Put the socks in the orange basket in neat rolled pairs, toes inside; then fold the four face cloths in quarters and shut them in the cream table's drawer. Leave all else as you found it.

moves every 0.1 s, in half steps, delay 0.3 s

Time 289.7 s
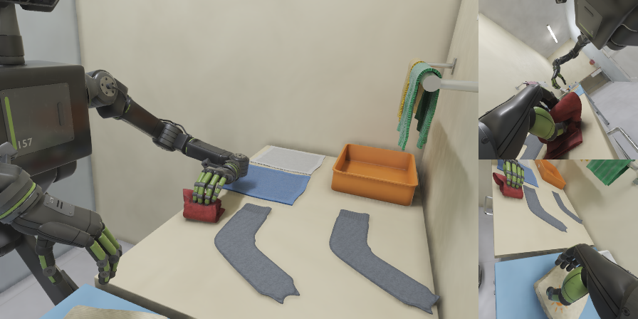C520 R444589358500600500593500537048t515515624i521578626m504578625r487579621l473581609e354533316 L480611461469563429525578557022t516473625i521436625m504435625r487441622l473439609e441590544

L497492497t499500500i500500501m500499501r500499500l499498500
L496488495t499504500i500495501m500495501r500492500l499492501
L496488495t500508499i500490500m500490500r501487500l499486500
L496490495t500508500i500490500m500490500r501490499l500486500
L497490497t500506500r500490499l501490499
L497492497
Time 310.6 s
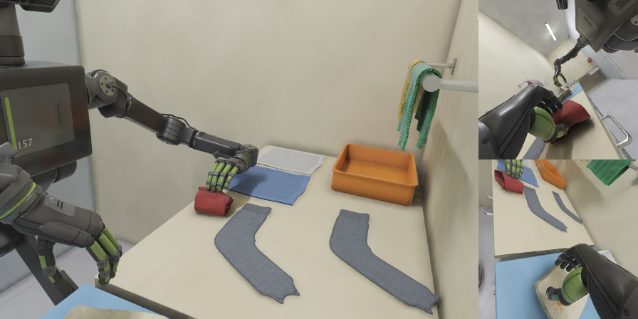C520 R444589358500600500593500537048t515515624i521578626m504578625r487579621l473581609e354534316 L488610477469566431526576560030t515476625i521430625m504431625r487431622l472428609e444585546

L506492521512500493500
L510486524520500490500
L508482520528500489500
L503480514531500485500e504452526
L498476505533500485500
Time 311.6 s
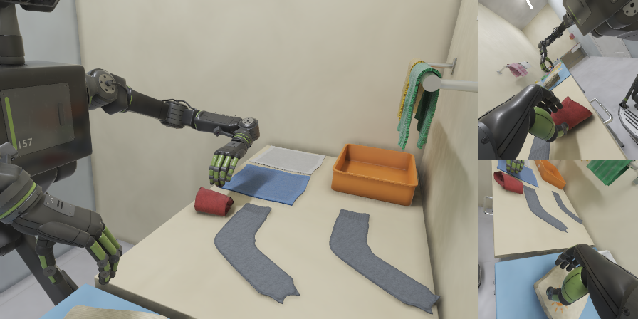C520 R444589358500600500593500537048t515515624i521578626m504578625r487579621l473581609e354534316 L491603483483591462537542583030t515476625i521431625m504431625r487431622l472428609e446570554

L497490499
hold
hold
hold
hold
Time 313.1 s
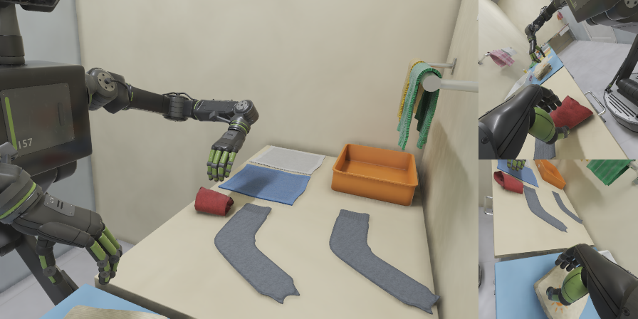C520 R445589358500600500593500537048t515515624i521578626m504578625r487579621l473581609e354534316 L490599482490597477539525588063t515492625i521412626m504416626r487414622l472412609e447565555

L496490491511500496500
L496490491512500493500
L496492489512500493500
L497492488510500494500
L497496486511500496500
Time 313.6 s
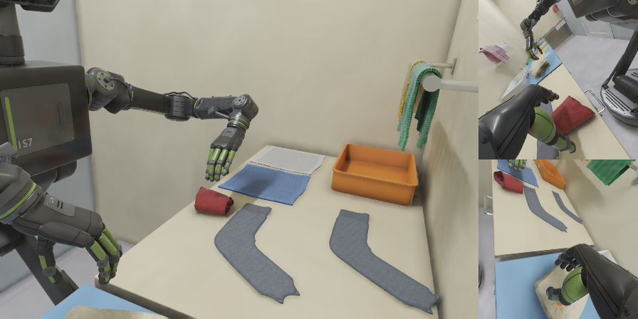C520 R445589358500600500593500537048t515515624i521578626m504578625r487579621l473581609e354534316 L491597481493599485540516590095t515509624i521401626m504397625r488396621l473401605e450565553

L495496487511500496500
L495496487511500496500
L495498487510500494500
L494500485510498494500
L491504484511496496500
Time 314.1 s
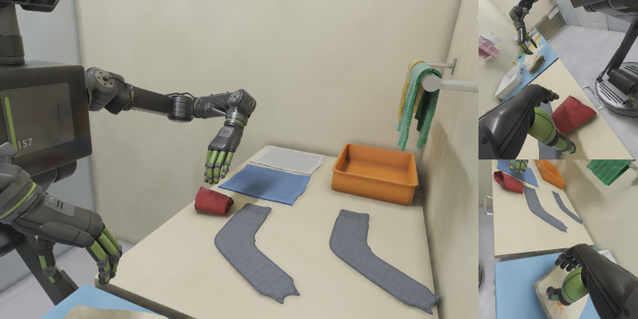C520 R445589358500600500593500537048t515515624i521578626m504578625r487579621l473581609e354534316 L490596478498600495541506591095t515509624i521401626m504397625r488396621l473401605e452565550

L490508480511496496500
L490514480511498496500
L491516482510498494500
L493518488510498494500
L495520493507498497500
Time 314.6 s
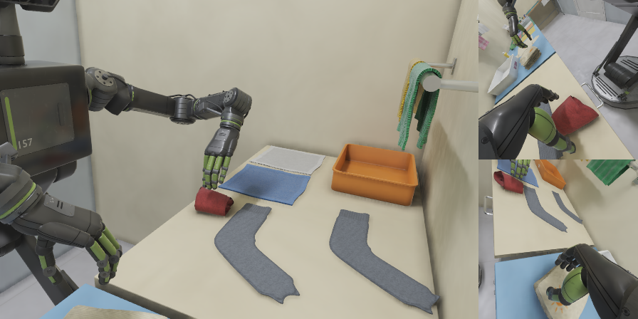C520 R444589358500600500593500537048t515515624i521578626m504578625r487579621l473581609e354534316 L489598473503600506539493592095t515509624i521401626m504397625r488396621l473401605e456567546

L497524499
L500528500
L500532500
L498534501
L498532501
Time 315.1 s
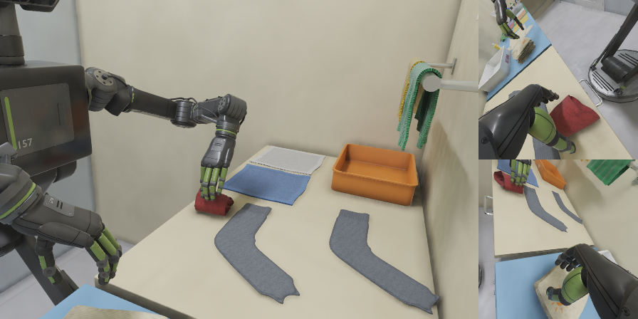C520 R444589358500600500593500537048t515515624i521578626m504578625r487579621l473581609e354534316 L488604471505599513537486592095t515509624i521401626m504397625r488396621l473401605e456569545

L498528501
L498522501
L498514501
L498508501
hold
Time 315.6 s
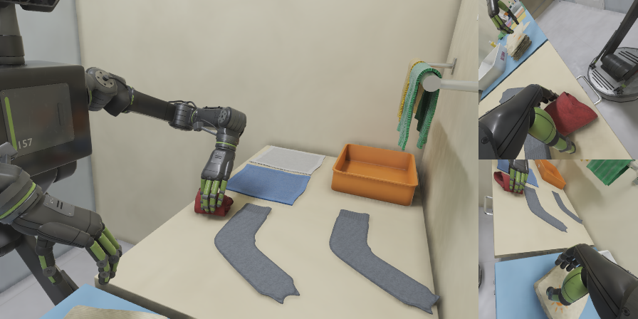C520 R444589358500600500593500537048t515515624i521578626m504578625r487579621l473581609e354534316 L488612471505599513537486592095t515509624i521401626m504397625r488396621l473401605e455571545

hold
hold
Lt500499501m500501500r500502500l500499500
Lt500485501i500507499m500512500r500512500l500512504
L498500501t500486501r500512500l500511504
Li500508499m500512500r500512500
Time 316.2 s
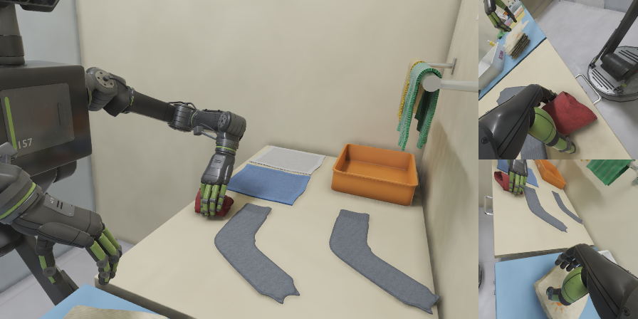C520 R444589358500600500593500537048t515515624i521578626m504578625r487579621l473581609e354534316 L488614471505599513537486592095t515509624i521401626m504397625r488396621l473401605e454572545

Lt500493499i500509499m500512500r500512500l500513501
Lt500491500i500511500m500512500r500512500l500513500
Lt500490500i500512500m500512500r500512500l500510500
Lt500490500i500512500m500512500r500512500
Lt500491500i500512500m500511500r500510500l500504500
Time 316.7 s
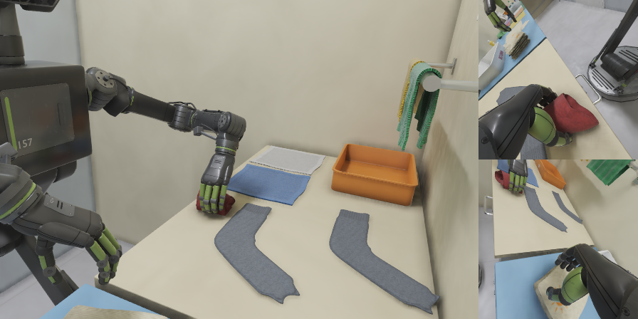C520 R444589358500600500593500537048t515515624i521578626m504578625r487579621l473581609e354534316 L488615471505599513537486592059t515491625i521416625m504418625r488417622l473422610e454572545

Lt500490500i500505500m500506500r500505500l500504500
Lt500496500i501505500m500503500r500503500
Lt500495500
Lt500495499m500503500r500507500l500506500
Lt501490498i500505499m500505499r500507500l500507500
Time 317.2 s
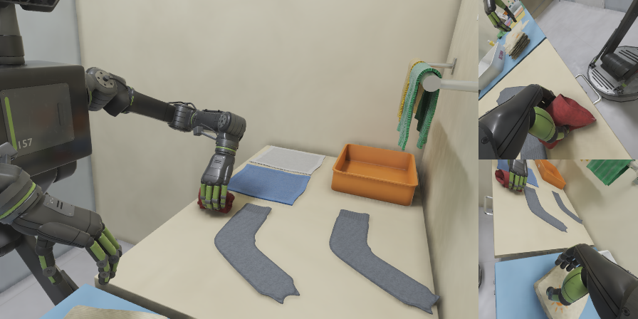C520 R444589358500600500593500537048t515515624i521578626m504578625r487579621l473581609e354534316 L488614471505599513537486592034t515479625i521429626m504430626r488430622l472429610e454572545

Lt501488497i499507498m500505498r500506500
Lt500492498i499505499m500503499l500503500
Lt500497499i500502500r500502500
Lt500499500
L498500501t500500501i500501500r500502500l500501500
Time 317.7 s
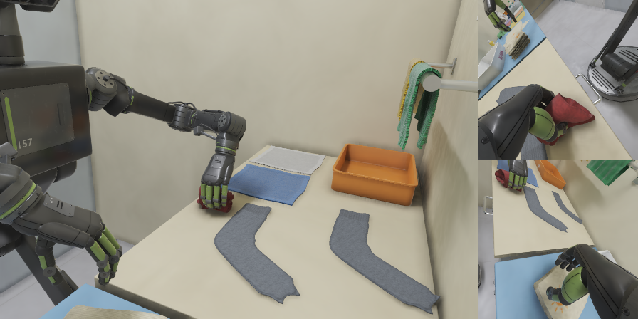C520 R444589358500600500593500537048t515515624i521578626m504578625r487579621l473581609e354534316 L488614471505599513537486592021t515472623i521435625m504435624r488438622l472436610e454572545

hold
Lt500499500l500502500
L498500501m500501500r500502500
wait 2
L498500501
hold
Lm500501501
L498500501t500499500
hold
L498502501
Lt500498500l501501500
hold
Lr500501500
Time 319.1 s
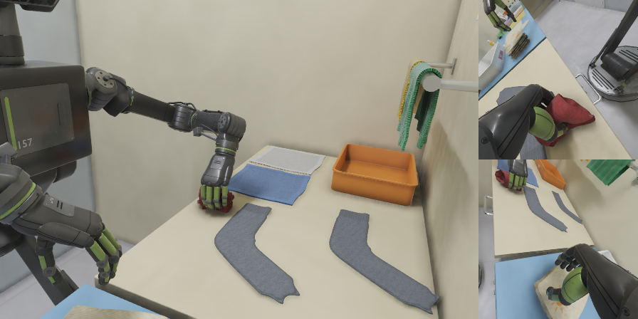C520 R444589358500600500593500537048t515515624i521578626m504578625r487579621l473581609e354534316 L488615471505599513537486592024t515475625i521435625m504437626r488441622l472439610e454572545

L499500503
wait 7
L499494503
L499484503498498501500
L500472500
L500464500496498501500t500497499r500501499
L498462501
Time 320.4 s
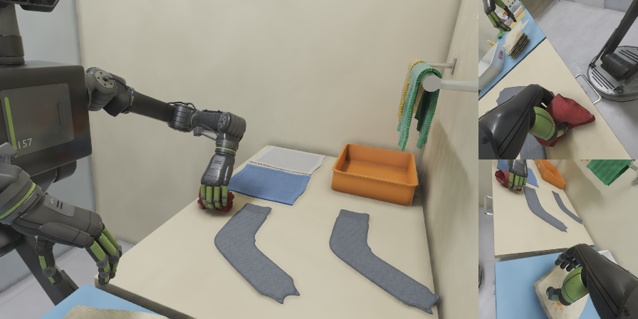C520 R444589358500600500593500537048t515515624i521578626m504578625r487579621l473581609e354534316 L488614471505599513537486592024t515475625i521435625m504437626r488441622l473440610e454572545

L498460501498498501500
L500460500496496501500
L501462502
L499470503498498501500
L498476501
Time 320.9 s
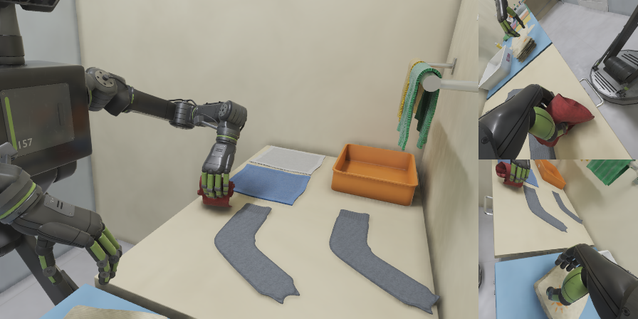C520 R444589358500600500593500537048t515515624i521578626m504578625r487579621l473581609e354534316 L489604471504599510535490593022t515473624i521435625m504437626r488441621l473440610e455569546

L498486501498500501500
Lt500499500
hold
hold
hold
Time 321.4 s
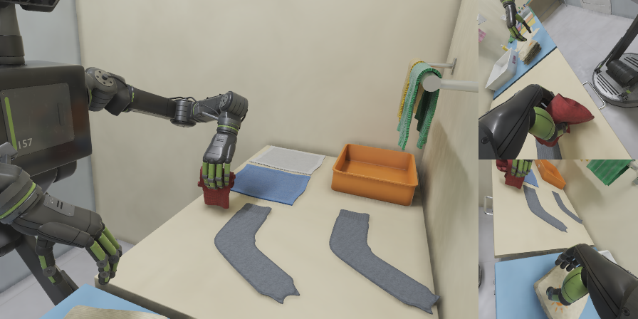C520 R444589358500600500593500537048t515515624i521578626m504578625r487579621l473581609e354534316 L489599471503600508534491594022t515473624i521435625m504437626r488441621l473440610e456568546

hold
hold
hold
hold
hold
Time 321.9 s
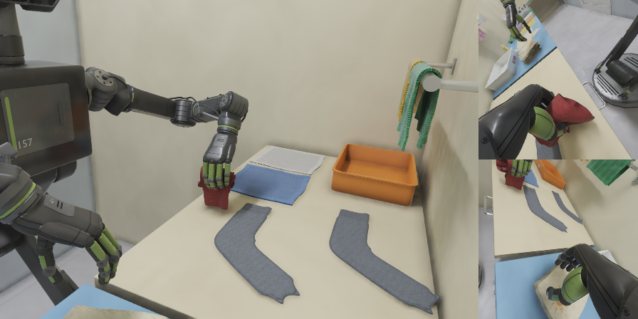C520 R444589358500600500593500537048t515515624i521578626m504578625r487579621l473581609e354534316 L489600471503600508534491594023t515474624i521435625m504437626r488441621l473440610e456568546

hold
hold
hold
hold
hold
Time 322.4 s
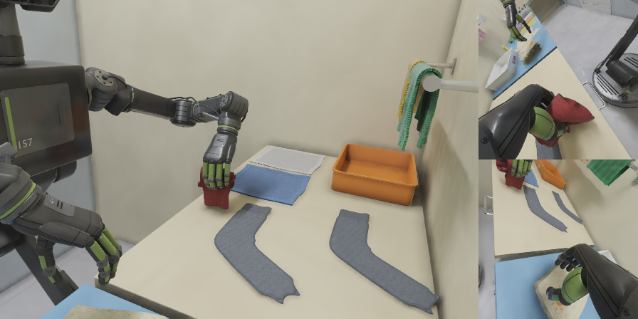C520 R444589358500600500593500537048t515515624i521578626m504578625r487579621l473581609e354534316 L489600471503600508534491594023t515474624i521435625m504437626r488441621l473440610e456568546

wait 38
L500494500499498498500
R500498500 L503490501500494500500
R502498499500504500500 L505484502502488499500
R502496499500506500500 L508478503502482499500
R504496500500508500500 L512470504502476499500
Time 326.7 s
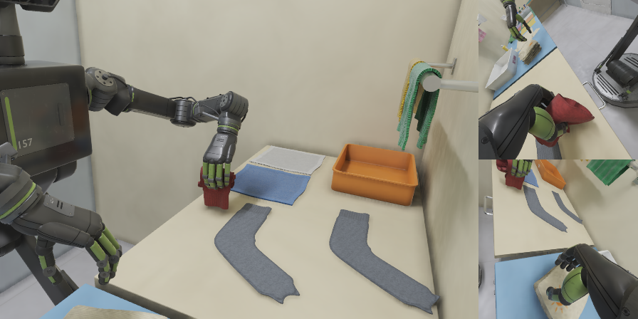C520 R444589358500600500593500537048t515515624i521578626m504578625r487579621l473581609e354534316 L489599471503600508534491594023t515474624i521435625m504437626r488441621l473440610e456568546

R506496500500508500500 L515464505502472499500e504478505
R506496500500510500500 L517460506504468499500
R506494500500512500500 L520460507504464499500
R508494499500512500500 L520464507502464499500
R508494499500512500500 L522470506502464499500
